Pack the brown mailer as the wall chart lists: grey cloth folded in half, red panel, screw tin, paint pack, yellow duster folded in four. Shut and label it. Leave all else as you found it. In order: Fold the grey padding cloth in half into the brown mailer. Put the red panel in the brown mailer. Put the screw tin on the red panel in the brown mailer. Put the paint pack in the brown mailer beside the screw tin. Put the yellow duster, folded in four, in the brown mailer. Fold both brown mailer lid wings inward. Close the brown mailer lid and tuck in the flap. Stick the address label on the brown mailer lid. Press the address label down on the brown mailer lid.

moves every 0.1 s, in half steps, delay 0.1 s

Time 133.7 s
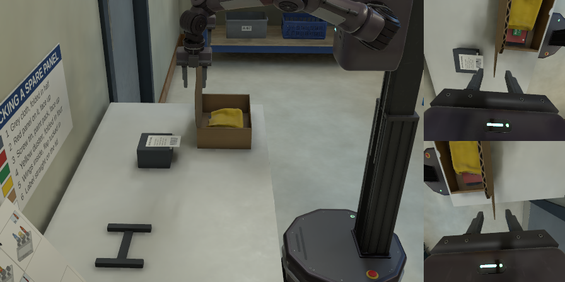C530 R487671718500600495400500505049e561584739 L483672625500600506600500496050e552585591

R506532499e487530500 L504532503e486532507
R506518499 L505520502500502500500e487528506
R504508500 L504508500
R504502498 L504500498
hold
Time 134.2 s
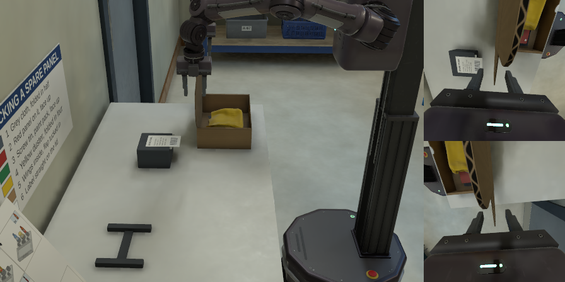C530 R487678718500600494400500505049e560589741 L482678626500600506600500495050e550590590

hold
R503498501500500500460 L504500500500500500460
R504498500500500500460 L504500500500500500460
R504498500500500500460 L504498498500500500460
R504498500500500500460 L504498498
R504498498500500500470
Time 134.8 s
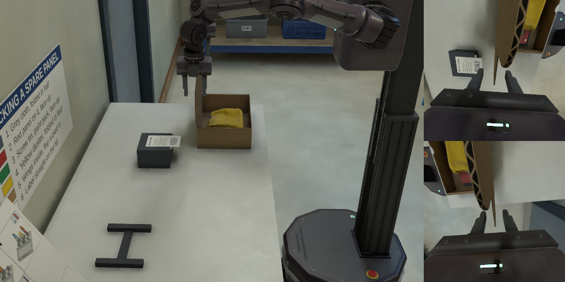C530 R487678718500600494400500505030e560589741 L482678626500600506600500495050e550590590

L504500500500500500464
hold
L504498498
hold
hold
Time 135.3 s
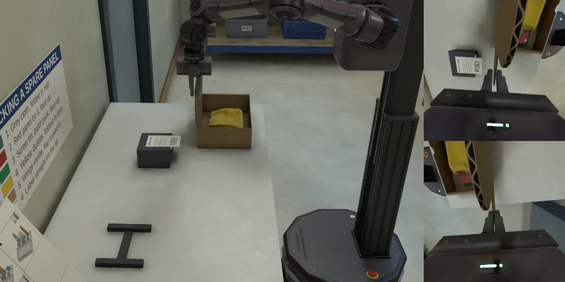C530 R487678718500600494400500505002e559589741 L483678626501600506600500495003e550590590

hold
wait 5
R509500500501512502500 L510498497501486502500
R514500497501526502500 L515498499501474502500
R521500497501536502500 L520498499501466502500
R522500496501540502500 L523498502501460502500
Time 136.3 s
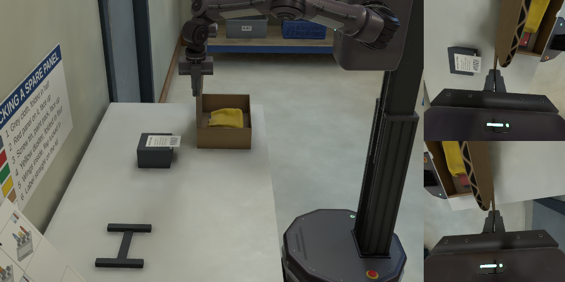C530 R488678718499600495401499514002e560589743 L484678626499600506600501504002e551590587

R523500493501542502500 L524498504501456502500
R523500493498544501500 L522498505501456502500
R522500491498544501500 L521498507501456502500
R522500490498544501500 L521498507503456501500
R521500488498544501500 L520498510503456501500
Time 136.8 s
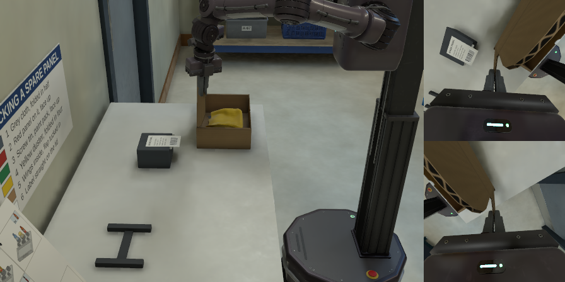C530 R494678716495600496414498552002e564591751 L489678627495600505590503543002e552592580

R521500488499544503500 L520498510503456501500
R520502486499544503500 L520500513504456503500
R519502484497542504500 L520500513504456503500
R519502484497542504500 L520500515504458503500e501496502
R516502483495544504500 L520500515504458505500e503486505
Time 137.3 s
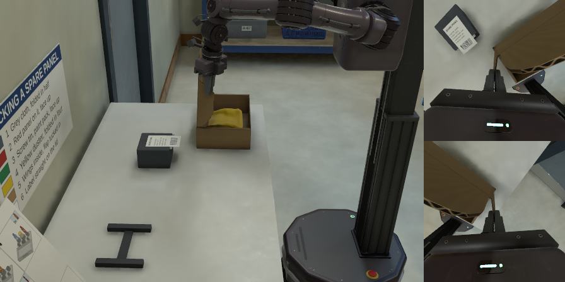C530 R499679712490599498446497584002e566594756 L494679630490599504561503579002e553593576

R516502483496544506500 L519500515504458505500e499498503
R516502483496542506500e498498496 L517500516504458505500
R513504480495542504500e497490490 L514502515504456505500
R511502481495542504500e496496491 L512502516506456504500e491522504
R511504481496542506500 L512502516506458504500
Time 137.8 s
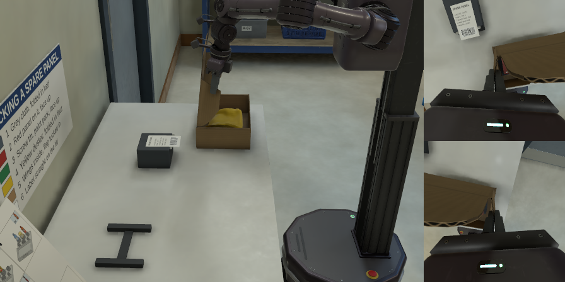C530 R502679707484599500485498599002e566593756 L498680634484599502524502597002e553595575

R514506482495540509500 L514504515505462506500
R523512487495530518500 L523510511505470515500
R531520491497518526500 L534518506505480524500
R542530495499508534500 L543526501505490533500
R547536497501504539500 L548532499503498539500
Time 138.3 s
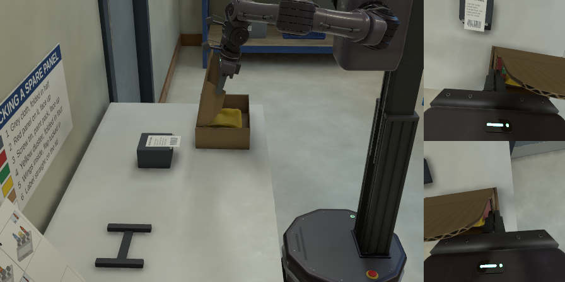C530 R506682704471596502512501599002e568595760 L503682637470596501498498600002e554598572

R546540498501500539500 L546536498501500539500
R541542498502498541500 L541538498502500541500
R538546500502498541500 L537542498500502542500
R533548500502498541500 L532544498500502540500e479538526
R529542499505496533500 L526538499499504534500e480534527
